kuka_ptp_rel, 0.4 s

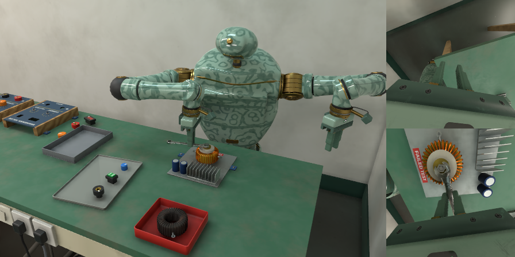R joints 123 42 -87 127 -118 115 -35, 469 -149 79, 0 -1 -100, 99 -13 0, 13. L joints 152 72 -111 116 -115 120 -134, 500 355 132, 0 -1 -100, 69 -72 1, 27. Torso joints 74. Base. Camera 1545 43 694, -88 -15 -45, -17 99 0

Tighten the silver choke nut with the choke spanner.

R: PTP_REL {A1 -0.59, A2 -0.05, A3 0.66, A4 0.90, A5 -0.30, A6 0.43, A7 4.31}
R: GRIP(0.0)
